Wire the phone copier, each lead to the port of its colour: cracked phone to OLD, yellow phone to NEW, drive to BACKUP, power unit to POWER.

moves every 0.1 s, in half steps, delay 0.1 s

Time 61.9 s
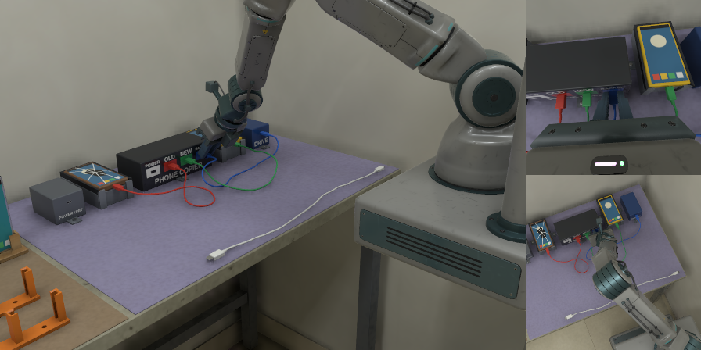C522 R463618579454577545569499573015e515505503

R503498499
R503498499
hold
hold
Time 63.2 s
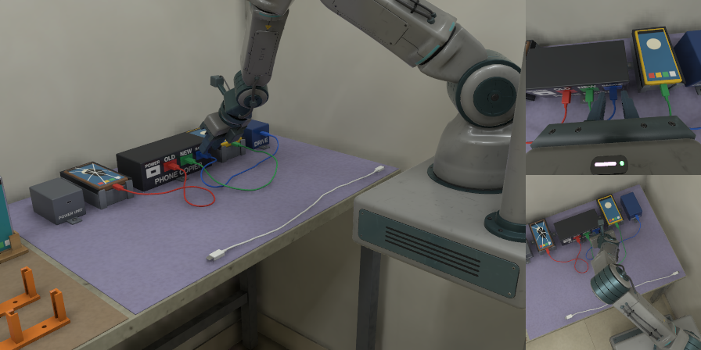C522 R467610573449575543564499577028e519497497

R521474428500464500500
R514492416500462500512
R510500410500462500500
R511500413499462502500
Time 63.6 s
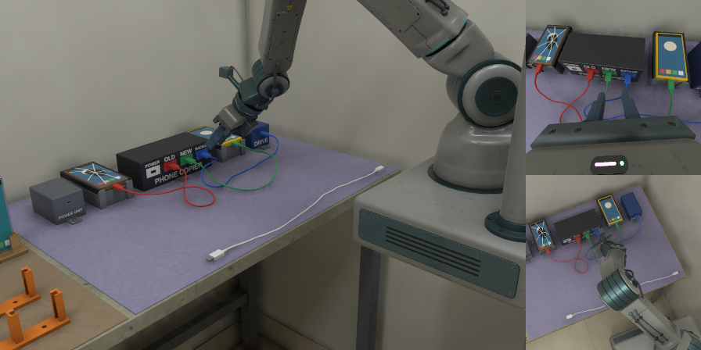C522 R471606556440575528541499591040e525490494

R511500413497464501500
R509502412498464499500
R509502412500462500500
R508502414499462502500
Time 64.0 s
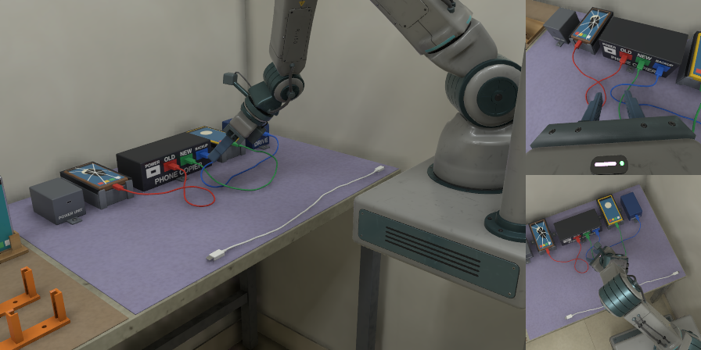C522 R473607540435575513519500598040e528486491

R510502415499462502500
R510502415500464500500
R509500412500464500500
R507502411500462500500
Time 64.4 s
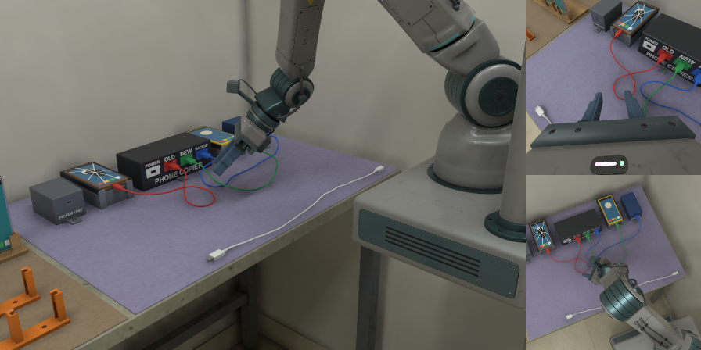C522 R475607519433574492488500599040e530484488

R508502414500462500500e502498481
R508502414497462501500e500498480
R509500412497462501500
R509504412500462500500
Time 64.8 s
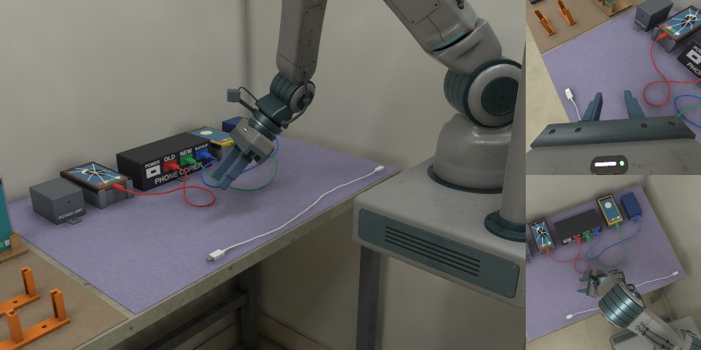C522 R477607500438574473461500592040e530484484

R508510414500464500500
R507522417499464502500
R507536426499464502500
R507542437500466500500
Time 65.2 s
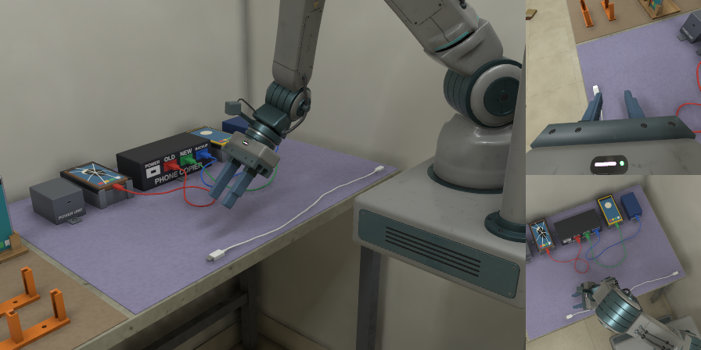C522 R478612483447573458438500578040e527487480

R503540449500472500500
R502530466498482499500
R501514487498492499500
R501502498
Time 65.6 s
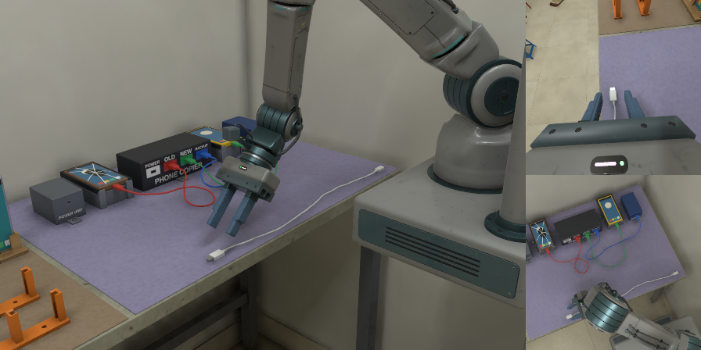C522 R479618475454573450427500569040e522492478

hold
hold
R494512495500500500487e490514489
R490526489
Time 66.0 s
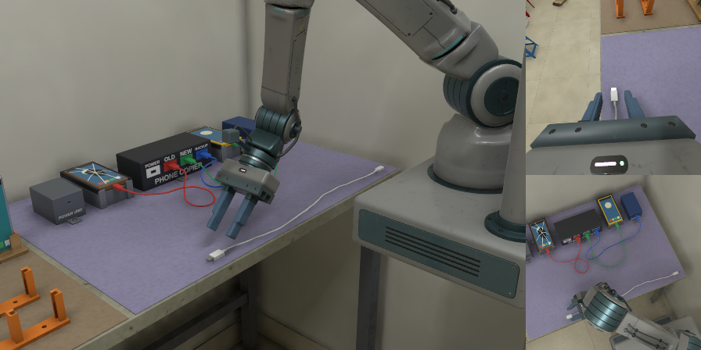C522 R478619475454573450427500568027e521493477

R489534486
R491532491
R497528497
R498520499
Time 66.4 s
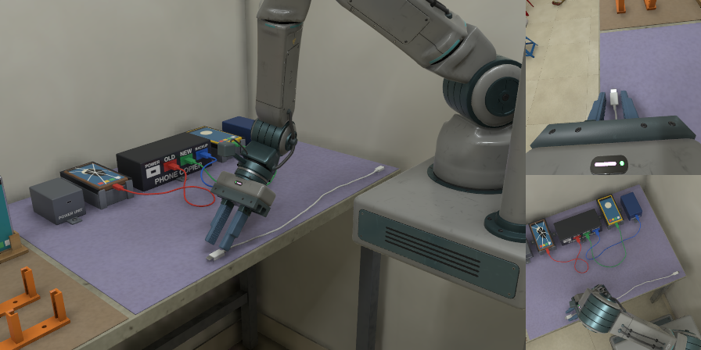C522 R477625473454573450427501568027e517499476

R500512500
R500508500
hold
hold
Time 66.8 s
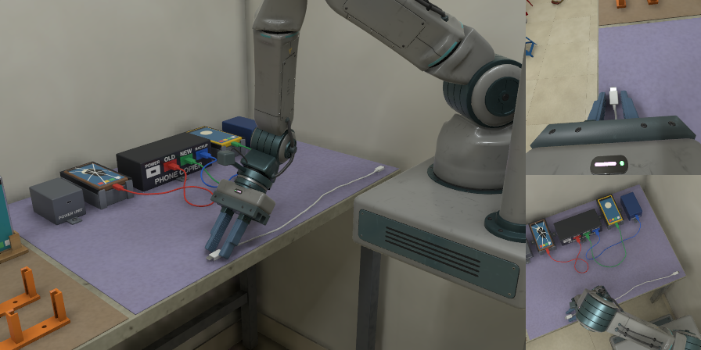C522 R477627473454573450427500568027e515501476

R500500500500502500473
hold
hold
hold
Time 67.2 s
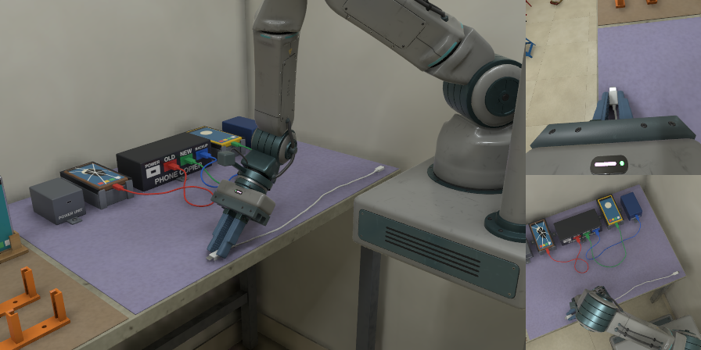C522 R476627473453573451428500569015e516501476

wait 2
R499484508
R495464515500506500500
R492446523500518500500
R490438526500530500500
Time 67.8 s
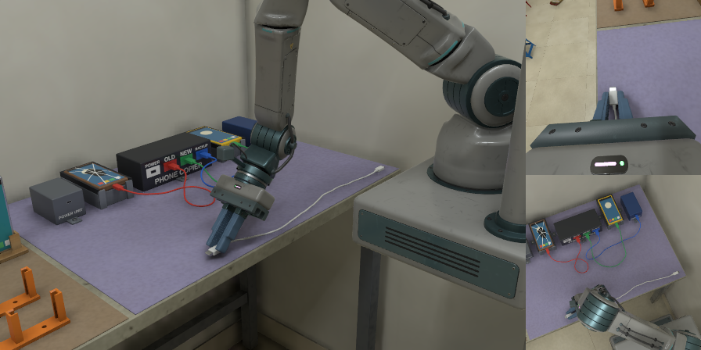C522 R476623475452573452430500571015e520495477

R485440537500536500500
R480448548500538500500e539458496
R473466560500538500500
R468482565500540500500
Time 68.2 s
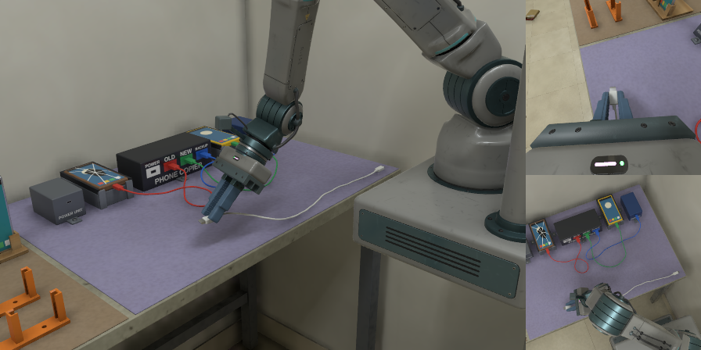C522 R471610485440573468454500589015e528486477

R468494571500540500500
R468496571502540501500
R469498569502538501500
R469500569500538500500
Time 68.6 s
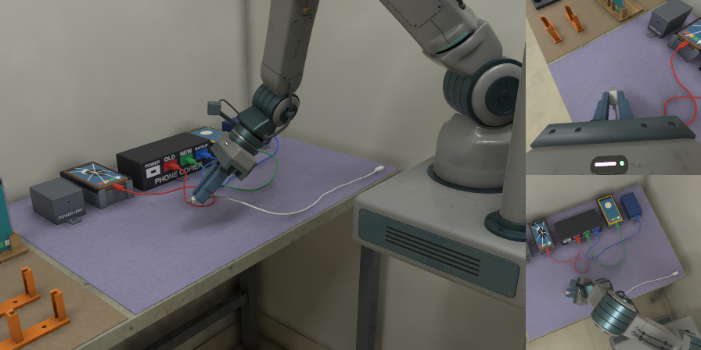C522 R464609500433573487481500598015e527487478

R468500571500540500500
R470500572500540500500
R469500569500540500500
R468500571500540500500
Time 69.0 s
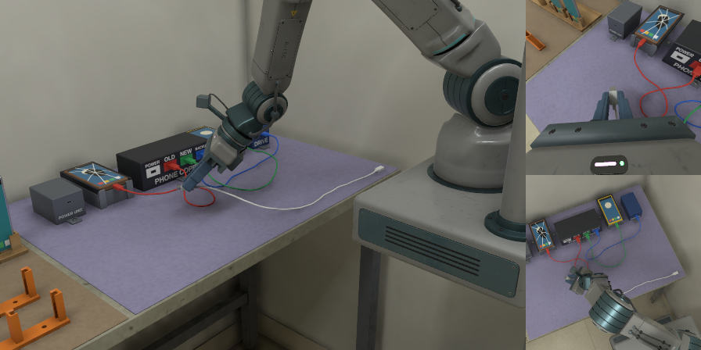C522 R458609515432573507510500599015e525489479

R466500570500538500500
R468500571502538501500e478528481
R468502571500540500500e473536468
R467502568500540500500e469542466
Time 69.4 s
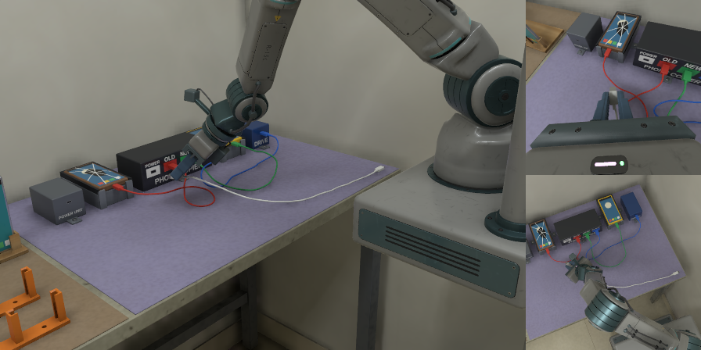C522 R451610530437573526538501592015e520495476

R466510566500538500500e465548471
R468520565502538501500e462558476
R472532553502536501500e462566478
R477538540500530500500e464564482
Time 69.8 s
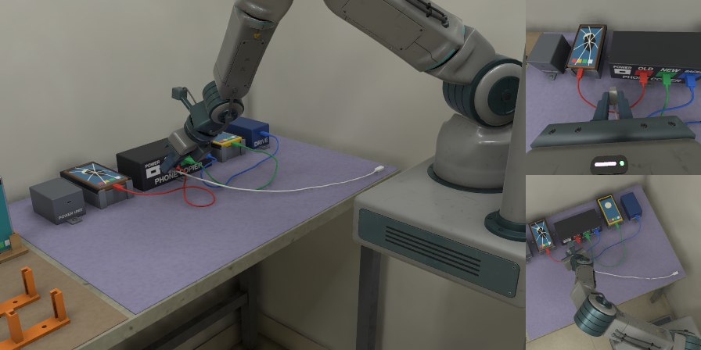C522 R444613543445573541560500580015e513506472

R482528529500518500500e475546493
R484516521
R492506514500502500500
hold
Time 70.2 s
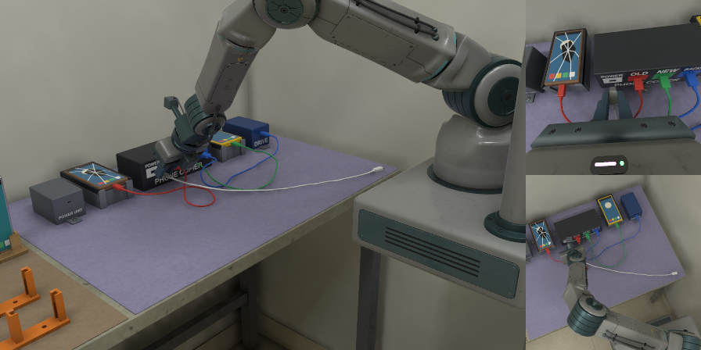C522 R440618549450573547569500573015e509513472

hold
hold
R496498505
R492498507501500498500
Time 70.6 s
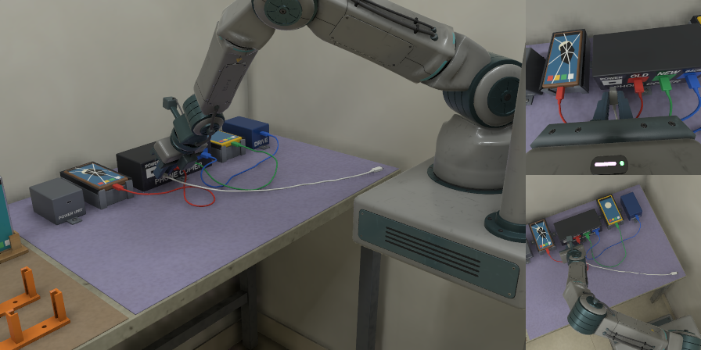C522 R440618549450573547569500573015e509513473

R492498507
R493498506e498502505
R493500506e498504505
R492500507e498504510
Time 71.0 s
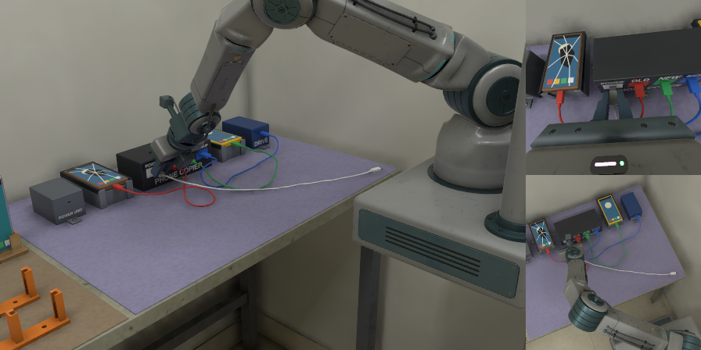C522 R438618550451574547569499573015e508513475

R490498513e498502514
R484498515e496502523
R478498521e495504526
R473496525e495508526
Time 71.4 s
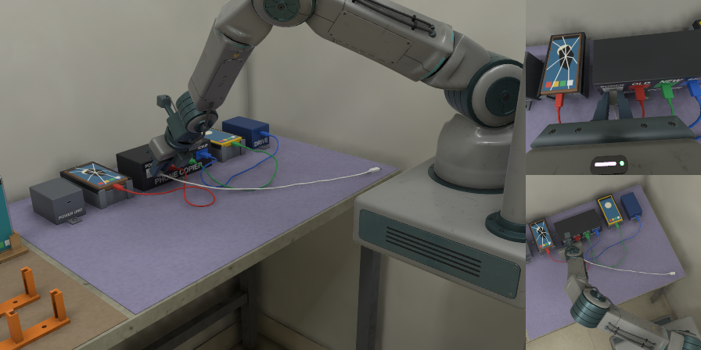C522 R437618552453575546569499572015e508512480

R475496522501500503500e494510517
R478496521
R484498515
R492498507
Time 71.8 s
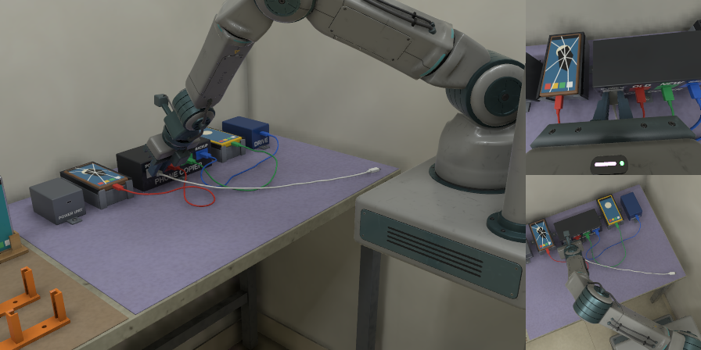C522 R437618552453575546569499573015e509511481

R499498502
R503498499
R503498497
hold
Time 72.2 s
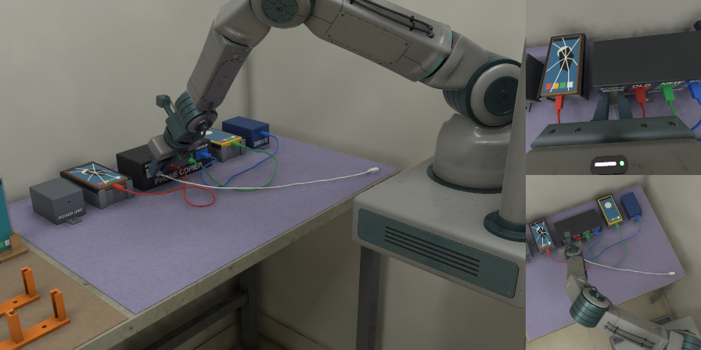C522 R437618552451574547569500573015e508513477

hold
R504498500500502500513
R503498499
R501498498500500500500
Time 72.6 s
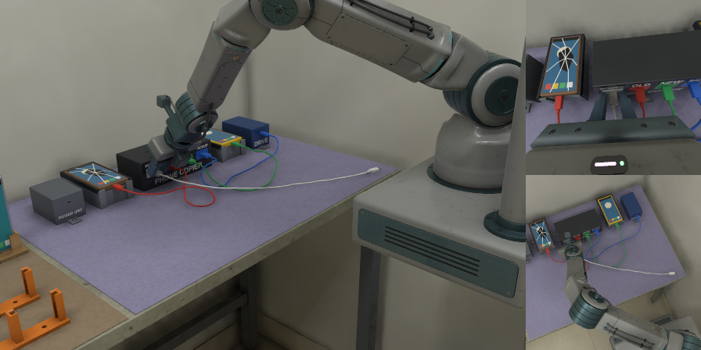C522 R437618552452574547569500572028e508513477

hold
R503496499
R510480492
R520462485500502500500
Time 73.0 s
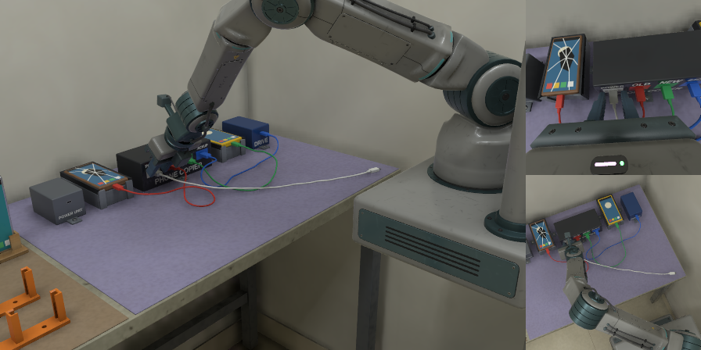C522 R439615550451574547569500572028e509511476

R539450482500514500500
R555448485501528498500
R573464494503536499500
R583484505503538499512
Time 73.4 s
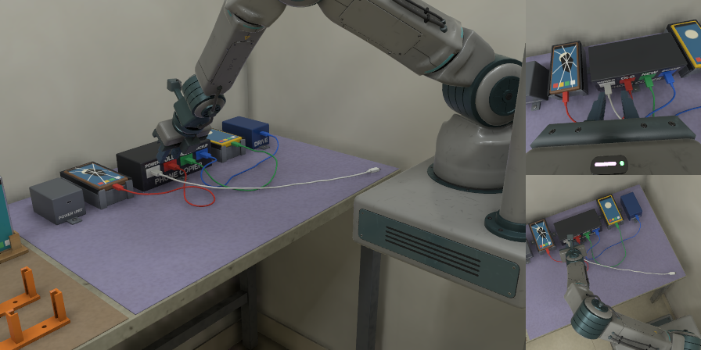C522 R449606548460573555580499560028e515503468

R591498513503538499500
R591502517502538501500e511496472
R591502517502538501500e509492484
R589500516501538498500e510490493
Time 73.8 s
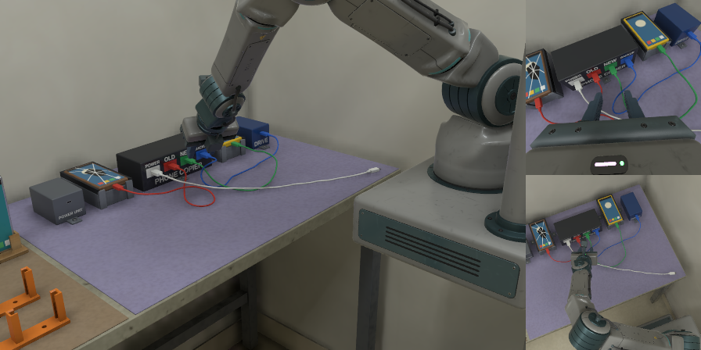C522 R468606551476572565593499536040e518502461

R590502515501540498500e508490497
R592504515501538498500e506492501
R591502517503538499500e507488510
R591502517503538499500
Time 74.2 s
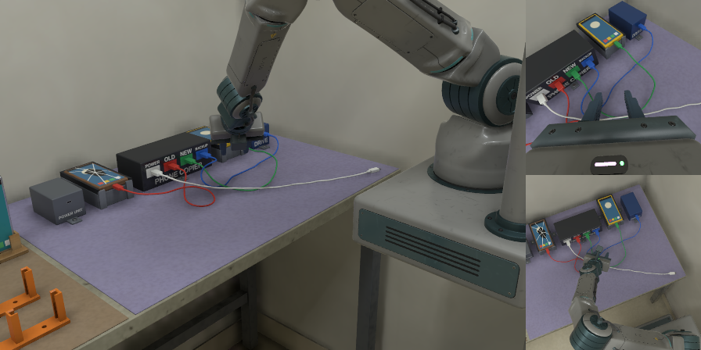C522 R490606554498571570600498505040e519500460

R588502518503538499500
R590502519501538498500e502486525
R591502517500538500500e504482535
R593500518502538501500e502486534
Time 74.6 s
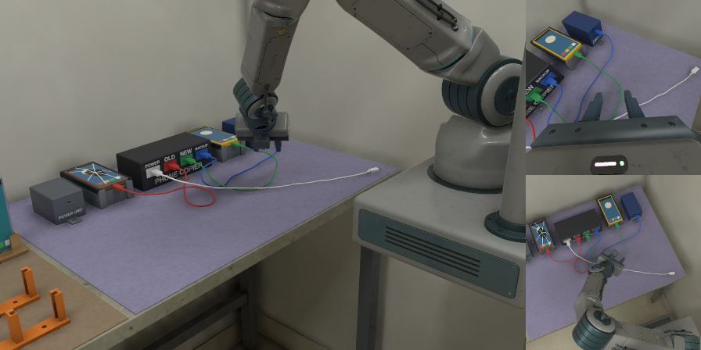C522 R509607558517571568597498477040e520497465

R591500517503538499500e501490536
R588502518501538498500e502488545
R590502519500538500500e502490549
R590500519502538501500e501492547
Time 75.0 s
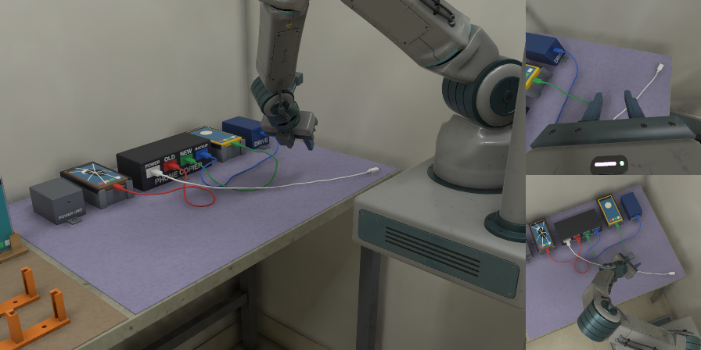C522 R526607561534570563589498454040e520495474

R591502517503538499500e503490556
R590502519501538498500
R591506522501538498500
R588514518502536501500
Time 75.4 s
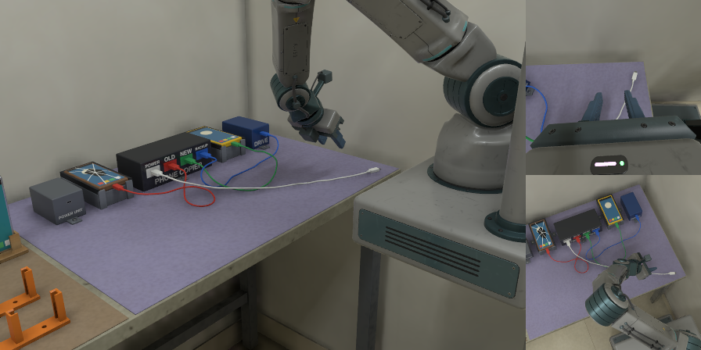C522 R545608565550569552573499431040e521494486

R582528517502536501500e490518570
R574540516502536501500e488528580
R560544514501530498500
R542538508501522498500
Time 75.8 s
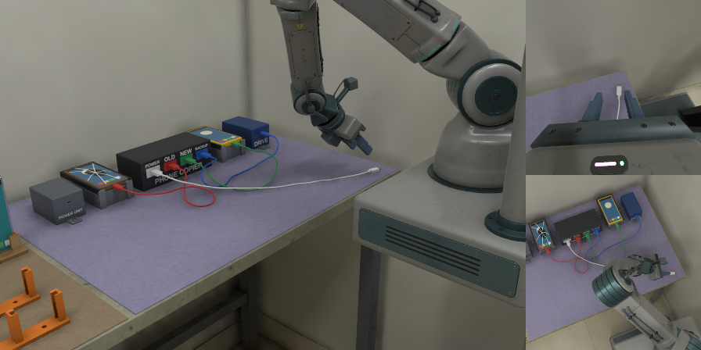C522 R561615569562568539553500415040e518500500

R523522504500514500500
hold
hold
hold
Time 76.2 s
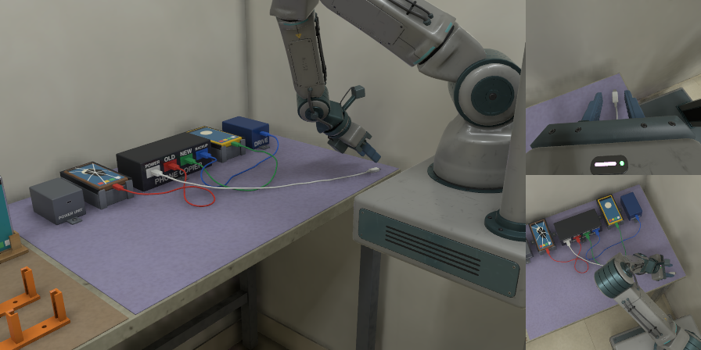C522 R564618569564568535548500412040e517502504

hold
hold
R509510504500500500484
R517522506
R517530506500502500500
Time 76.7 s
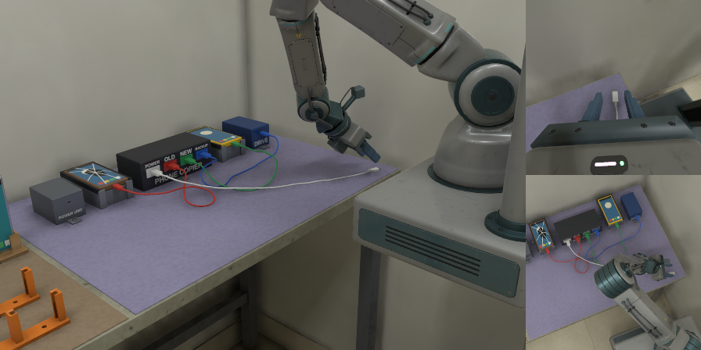C522 R565619569564568535548500412024e515504505

R511530505
R505526502
R502520501
R500512500
